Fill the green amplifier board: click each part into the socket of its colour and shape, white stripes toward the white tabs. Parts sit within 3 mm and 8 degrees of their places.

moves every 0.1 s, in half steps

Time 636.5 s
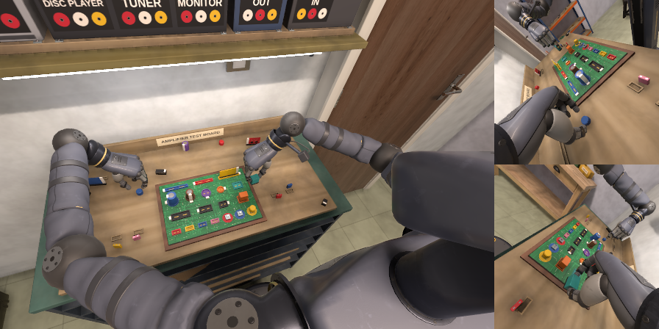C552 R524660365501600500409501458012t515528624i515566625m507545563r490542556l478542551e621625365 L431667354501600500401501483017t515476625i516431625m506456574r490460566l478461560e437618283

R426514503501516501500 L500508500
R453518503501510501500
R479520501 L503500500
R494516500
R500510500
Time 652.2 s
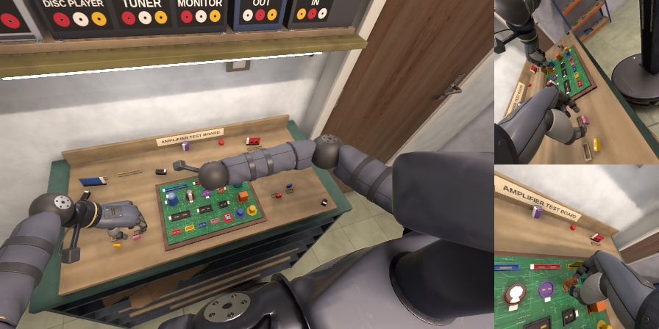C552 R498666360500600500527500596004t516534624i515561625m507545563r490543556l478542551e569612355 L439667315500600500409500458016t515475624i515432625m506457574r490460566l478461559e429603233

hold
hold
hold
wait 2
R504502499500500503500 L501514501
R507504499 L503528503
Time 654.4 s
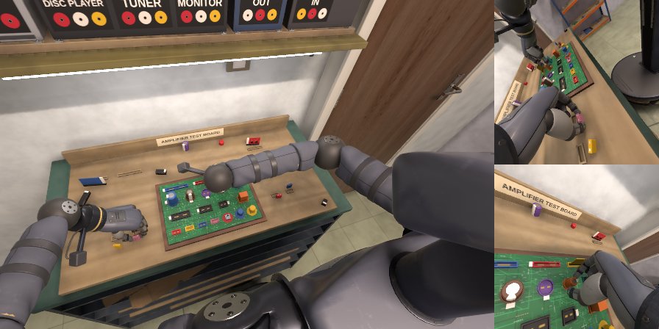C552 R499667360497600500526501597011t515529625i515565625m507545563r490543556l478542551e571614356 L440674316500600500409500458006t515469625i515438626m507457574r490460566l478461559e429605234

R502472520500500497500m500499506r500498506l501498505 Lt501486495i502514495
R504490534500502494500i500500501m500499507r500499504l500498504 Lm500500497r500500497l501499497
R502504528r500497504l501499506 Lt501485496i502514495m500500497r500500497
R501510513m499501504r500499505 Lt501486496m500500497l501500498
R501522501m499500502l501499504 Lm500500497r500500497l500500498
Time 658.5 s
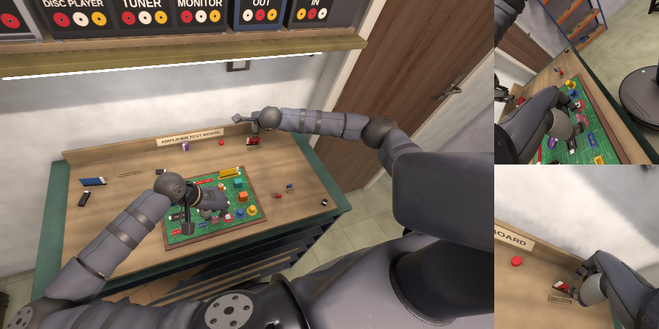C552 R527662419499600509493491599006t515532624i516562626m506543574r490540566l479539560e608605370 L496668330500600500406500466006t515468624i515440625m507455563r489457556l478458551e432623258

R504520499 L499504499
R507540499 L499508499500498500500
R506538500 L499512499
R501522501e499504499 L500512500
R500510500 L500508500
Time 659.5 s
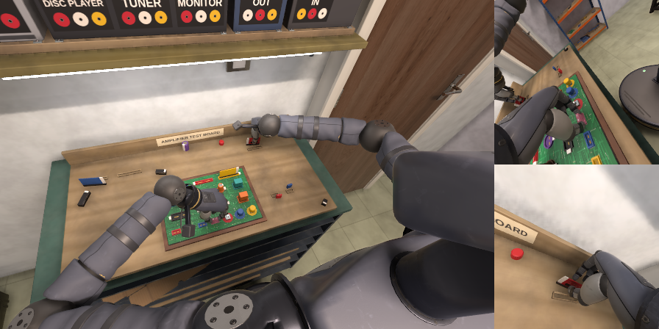C552 R528669419499600509493491599003t515533625i516559626m506543574r490540566l479539560e608608370 L496670330500600500406500465006t515468624i515439625m507455563r489457556l478458551e432624257

Rt500505500i501493499 Lt500502500i500499500
Rt500506499i501493499 Lt500503500i500498499
Rt500506500 Lt500504500i500497499
L500496500
Rt500501499 L499480499t500501500m500500502r500501501l500501501
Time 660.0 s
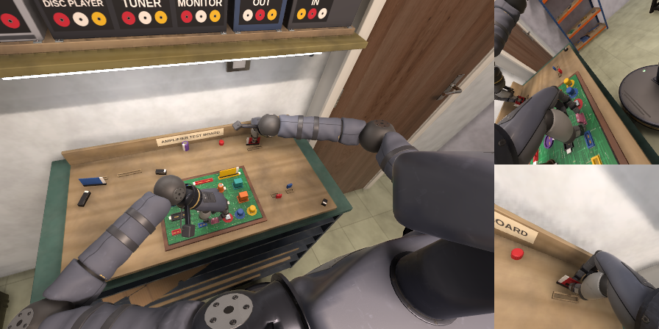C552 R528669419499600509493491599000t515539625i516553626m506543574r490540566l479539560e608608370 L496670330500600500406500465012t514473624i515435625m507455563r489457556l478458551e432624257

Rt501504498i501494498m500500498r500501498l500500498 L501466501i500499500m500501505l501502504
Rm500500497r500500497 L518474508m500501504r500502506l500501503
Rt501507498i501493498m500500497r500500497l501500497 L535492514500502500500m500502505r500501504l501502505
Rm500500497r500500497 L528504510t501500500m500502504r500501507l500500503
Rm500500497r500500497l501501498 L513510505m500501504r500501505l500500503
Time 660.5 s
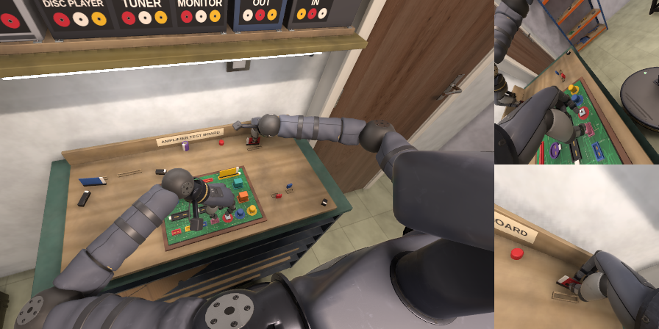C552 R528669419499600509493491599000t515539624i517552626m506544570r490540562l479539557e608608370 L501666332500600500406500466011t515472624i515434625m507458570r490459563l478460557e433625261

Rm500500497l500500498 L503520500l501500502
L499528499m499499502r500500502l501500501
R500502500m500501498r500501498l500501498 L499534499l501500501
L500540500t499501501m500499502l500501501
Lt499502501
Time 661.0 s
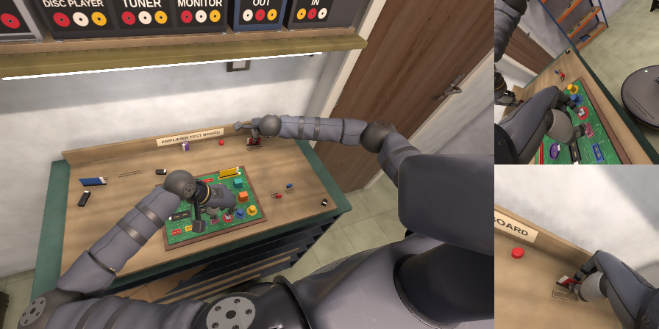C552 R529669418499600509493491599000t515539624i517551626m506545567r490541559l479541554e608608370 L501667332499600501406499465012t516472623i515434625m506457573r490459566l478461559e434625262

L499536499t499501502m500499501
L499518499
L497498500t499502502
L497486500l501500500
L499478499
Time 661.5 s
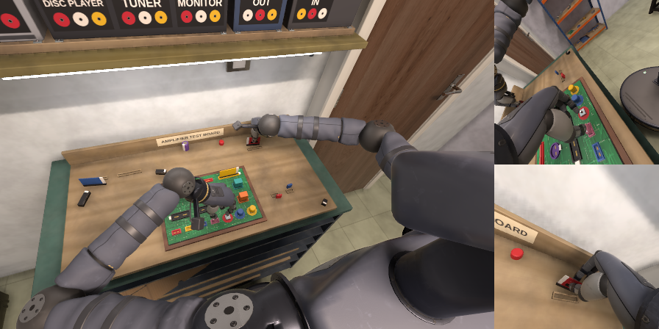C552 R528669419499600509493491599000t515539624i517552626m506545567r490541559l479541554e608608370 L501665332500600500406500466013t515474625i515434625m506457574r490459566l479461559e433625262

L501482499t500500499
hold
L500498500
hold
R500496500 L497498500t501496500i500503500
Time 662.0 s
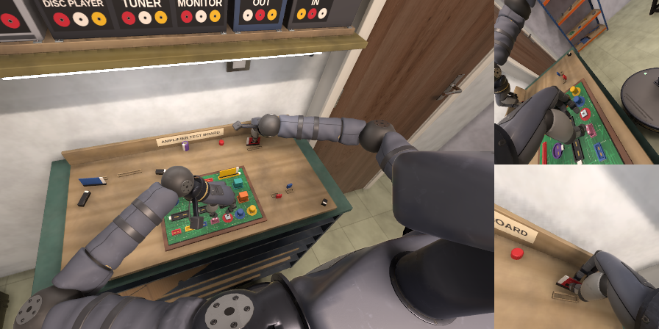C552 R528669419499600509493491599000t515539624i517552626m506545567r490541559l479541554e608608370 L501664332500600500406500466013t515473624i515434625m506457574r490459566l479461559e433624262

R499480499 L489484502500496500500t500496500i500504500
R495462494 L474470508500490500500t500496500
R477454472500498500500 L447468514500480500500i500503499
R457458447500496500500 L424476518501470499500t500495499i500505499m500500497r500500497l500500498
R440470433500494500500e465486497 L413486521501466499500t501500500i500501500m500500501r500501500l500500501
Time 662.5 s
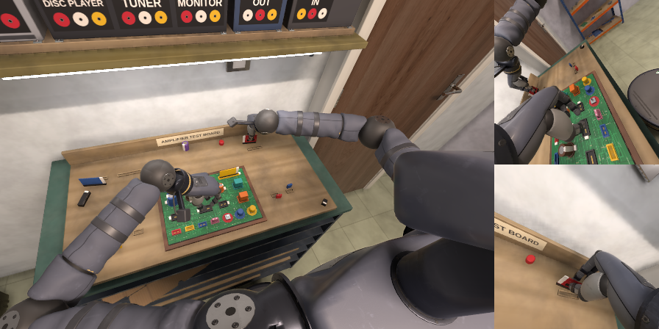C552 R522660411499600509491491599000t515539624i517552626m506545567r490541559l479541554e606605370 L488657336501600501414501450004t515467624i516440625m506456572r490460565l479461558e430619257

R435484427500492500500e452488495 L410492521501464499500t500497499i500503499m500500499r500500499l500500499
R435494427500492500500 L410496524501464499500t500502501i500498501m500500502r500500501l500500501
R438498427499494499500 L413498524501466499500t500498500i500502500m499500500
R436500425499494499500 L413500524501466499500t500497499i500503499m500500497r500499498l501499498
R436500425500492500500 L411500522501464499500t500501500i500499500m500500501r500500501l501500501
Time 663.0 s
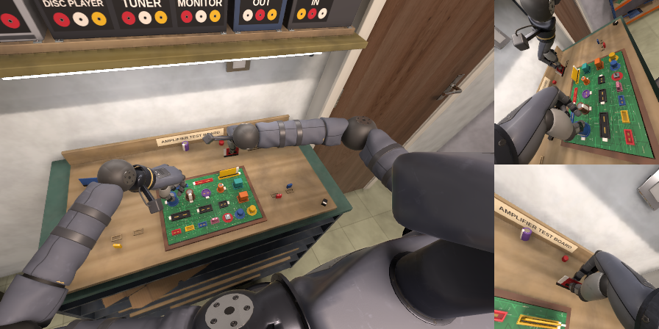C552 R504658391499600509484491598000t515539624i517552626m506545567r490541559l479541554e591604367 L463656342502600502435503424001t515465623i516442624m506456572r490459564l479460558e428613248

R435500427499492501500e440500479 L410500521503464500500
R435500427499492501500e440498477 L411500522503464500500m500500502
R436498425500494500500e435500471 L413500521501466499500
R439502428500494500500 L413500521501466499500
R448506441500494500500e453518470 L411500522503464500500
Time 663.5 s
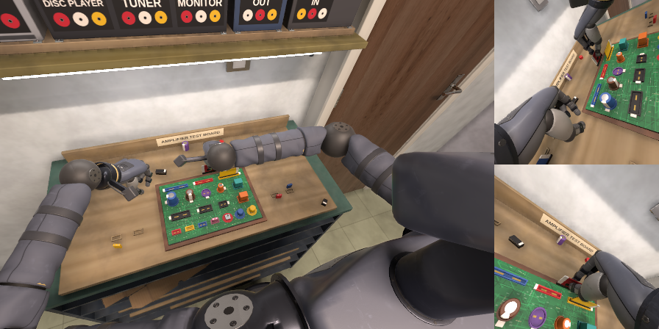C552 R487658371498600508478492597000t515539624i517552626m506545567r490541559l479541554e575605360 L439656348503600504463505407005t515468624i516439625m506456574r490460566l479461560e428611245

R462514456500494500500e464530473 L413500524501464501500
R481522477e481530482 L414498522501464501500
R495526494 L416498524503466500500e499498514
R501518501 L413500524503466500500
R501508501 L413502524503464503500
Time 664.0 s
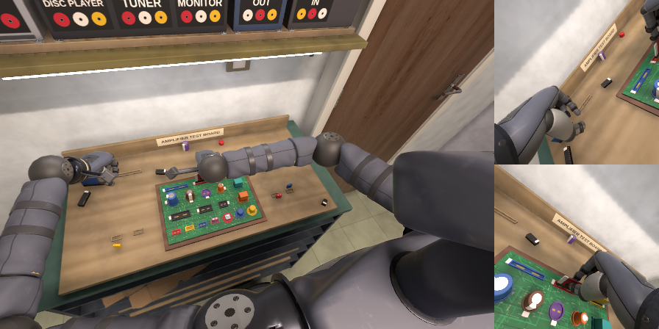C552 R483663367498600508476492597000t515539624i517552626m506545567r490541559l479541554e570611356 L415656354501600507496507400005t515468624i516439625m506456574r490460566l479461560e428611249

R501504499 L413504521503464503500
L416504521501466501500
L426508520501470501500
L437512517501474501500
L459518511501482501500
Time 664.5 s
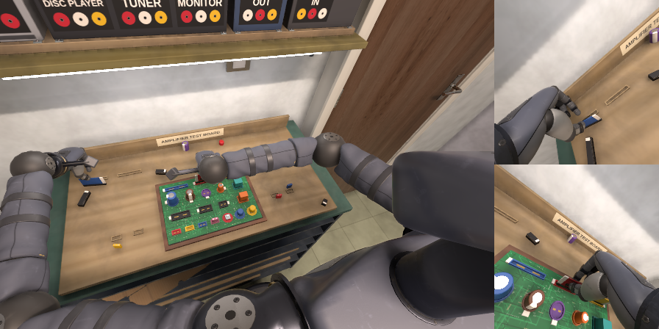C552 R483664367498600508476492597000t515539624i517552626m506545567r490541559l479541554e570611356 L394659359499600508524508403005t515468624i516439625m506456574r490460566l479461560e429614258

L481520506501490501500
L494516500
L500508500
hold
hold
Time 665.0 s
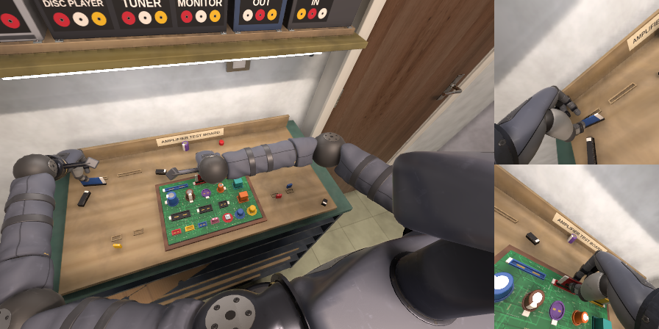C552 R483664367498600508476492597000t515539624i517552626m506545567r490541559l479541554e570611356 L393662360498600508527508404005t515468624i516439625m506456574r490460566l479461560e430616259

L500500500
hold
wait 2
R501504501507502504500 L503520503
R504508502511504509500e507522499 L504538504
R504512502510504507500e509530497 L503536503
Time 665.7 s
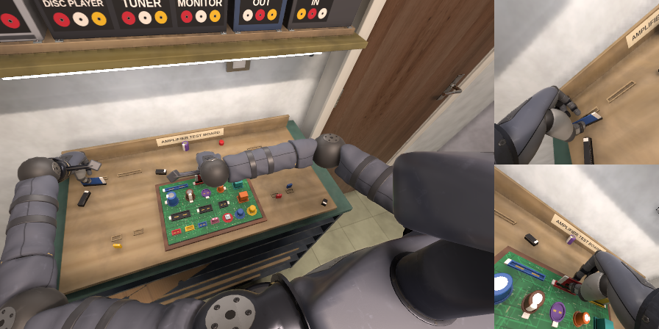C552 R483664367495599512478487597000t515539624i517552626m506545567r490541559l479541554e571613356 L393666360498600508527508404005t515468624i516439625m506456574r490460566l479461560e430617260

R503514503e507526496 L500522500
R500510500 L501510499
hold
hold
hold
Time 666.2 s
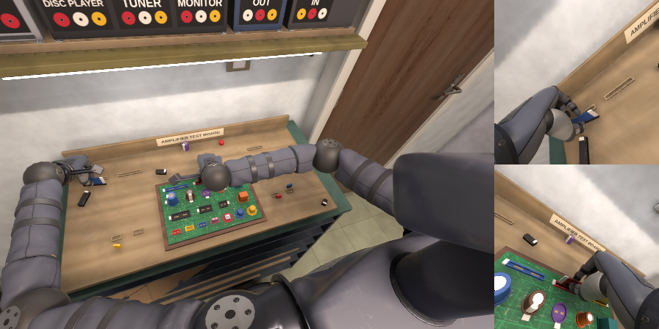C552 R483666368493599514479484597000t515539624i517551626m506545567r490541559l479541554e571616355 L393669360498600508527509404005t515468624i516439625m506456574r490460566l479461560e431619260

Rt501505499i501495499 L499502501t500497500i500503500
Rt500502500i500499500 Lt500496500
Rt500499500i500501500 Lt500496500i500504500
Rt500498500i499502500 L501500501t500496500i500504500
R501502499t500497499i499504500 Lt500497500i500504500
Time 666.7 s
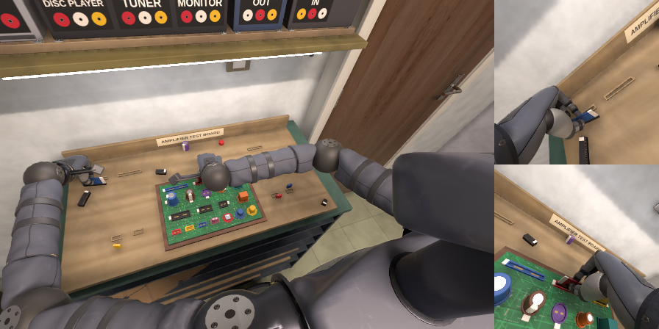C552 R483666368493599514479484597000t515537625i517551625m506545567r490541559l479541554e571616355 L393669360498600508527509404000t515463624i516444625m506456574r490460566l479461560e431619260

R501496499t500496499i499509501 Lt500496500i501504500
R500478497t500493500i498515501m500499503r500500502l500499502 Lt500496500i501504500
R500460500496500498500t500496500i498515500m500499505r500500503l500499504 Lt500496500i501504500
R495468515485498492500t500499500i499505498m500500505r500500504l500499504 Lt500499499i500502499
R492488529475496488500i500499499m500500502r500501503l501499503 Lt500496498i500505498m500500498r500500497l500500498
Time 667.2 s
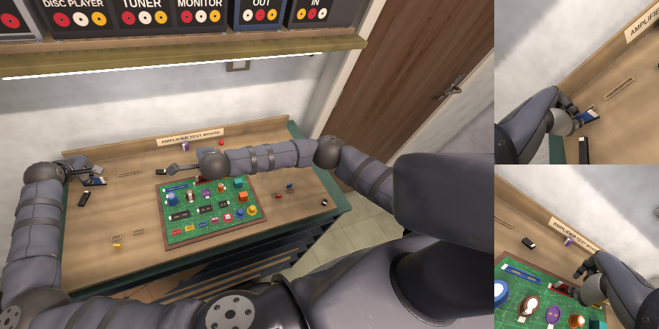C552 R483660369497600507478493597007t515532624i515564626m506544572r490541563l478540558e571613356 L393669360498600508527509404000t515461624i517447626m506456574r490460566l479461560e431619260

R492502524481496491500m500500502r500500502l500500502 Lm500500497l500500497
R497510511492498497500i500498500m500500502r500500502 Lt501494498i501505498m500500497r500500497
R501520501l500500501 Lm500500497r500500497l501500497
R501530499m500500501r500499501 Lm500500497r500500497
R503538500t500499501r500499501 Lm500500497l500499498
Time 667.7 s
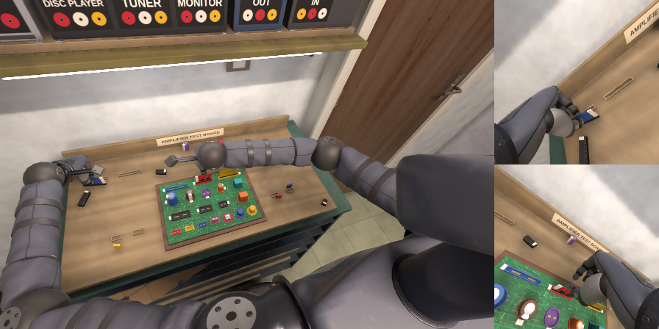C552 R482662371499600500476500597002t514536623i515561626m506544574r490540565l478539559e569614355 L394668360498600509527509404000t515460624i517447625m506456569r490460561l479461555e431619260

R503544503
R501544507t501495503 Lm500500498r500499498l500499499
R501540510
R503520509t502492504e501500501
R503500509t502491503e501488504
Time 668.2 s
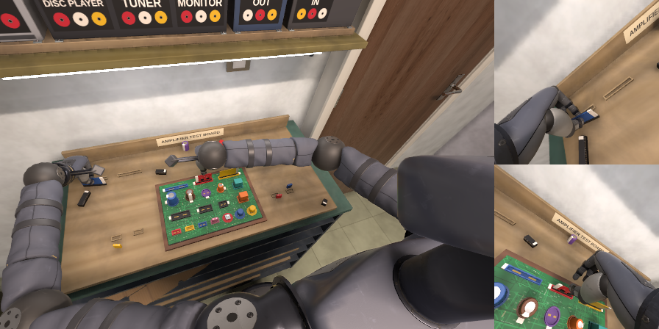C552 R482661371499600500476500597002t515536624i515561626m506544574r490540566l479539559e570613355 L393669360498600508527509404000t515460624i517447625m506456567r490459559l479460554e431619260

R500488506t502491503
R500478500
R502480496t500500499
Rt499504498
hold
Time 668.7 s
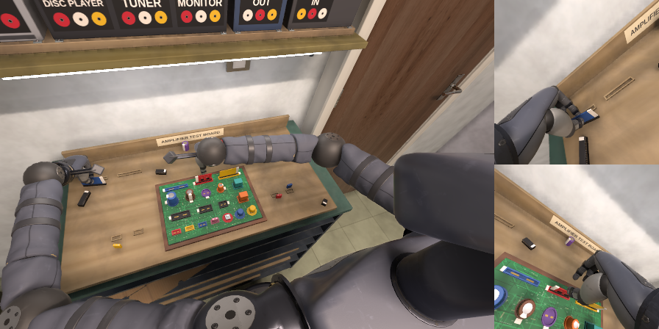C552 R482658371500600500476500597006t516531625i515561626m506544574r490540566l479539559e570611356 L393669360498600508527509404000t515460624i517447625m506456567r490459559l479460554e431619260

R500500503
hold
hold
hold
R503498500
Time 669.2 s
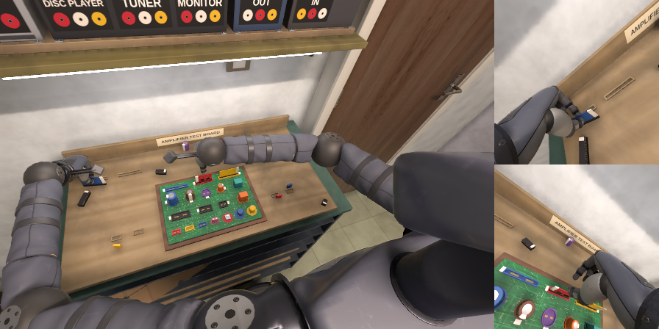C552 R482658371500600500476500597005t515532624i515561626m506544574r490540566l479539559e570611356 L393669360498600508527508404000t515460624i517447625m506456567r490459559l479460554e431619260

hold
L501500499
hold
hold
R516486496500504497500t500491500i500508500 L503476500500502500500
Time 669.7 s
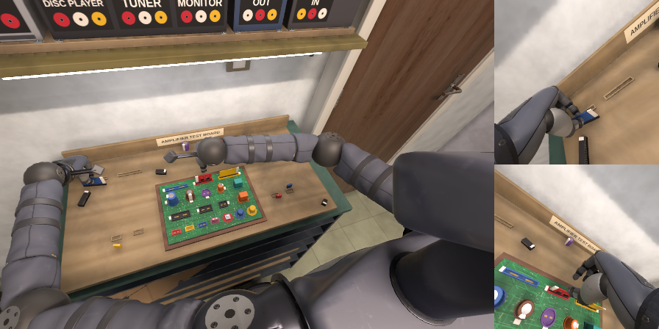C552 R483658371500600500476500597005t515532624i515562626m506544574r490540566l479539559e570611356 L393669360498600508526508404000t515460624i517447625m506456567r490459559l479460554e431619260

R536474494502506496500e521474519 L506454500500506500500
R563474491502512493500i500507500e534466528 L514450501501518501500
R587482485502516490500e543478528 L524458499500528500500
R598490482503518489500e549496526 L528472498500534500500
R601496482502520487500e547488524 L530486500500538500500
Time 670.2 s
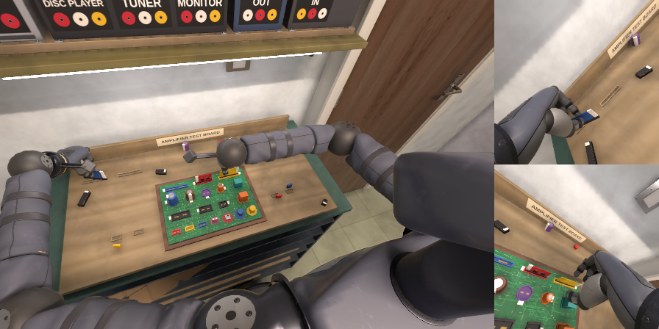C552 R504653368508600502490498599018t515524624i515570626m506544574r490540566l479539559e579606363 L399658360499600509504509400000t515460624i517447625m506456567r490459559l479460554e430616259

R601500482501520486500e549460526 L528496501500538500500
R601500482501520486500e543438523 L528496501500538500500
R601500482499520487500e543432520 L530500500499538499500
R604500483499520487500e542428513 L531500498499536499500
R604500483501520486500e538426508 L528498498500536500500e504498519
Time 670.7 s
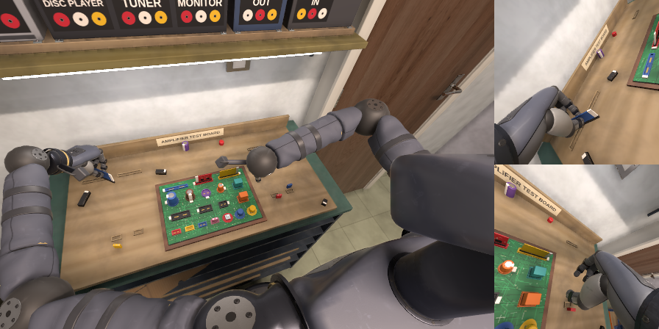C552 R532653363519598501508497600018t515524624i515570626m506544574r490540566l479539559e592591368 L407658360503600508469508405000t515460624i517447625m506456567r490459559l479460554e430617264

R602500484499520484500e535426503 L530500500500538500500
R602500484498522486500e533422497 L530500500500538500500
R602502484496522487500e533424491 L530502500499536499500
R602500484496520487500e530420486 L528498501500536500500
R602502484496520487500e536438489 L530500500500538500500
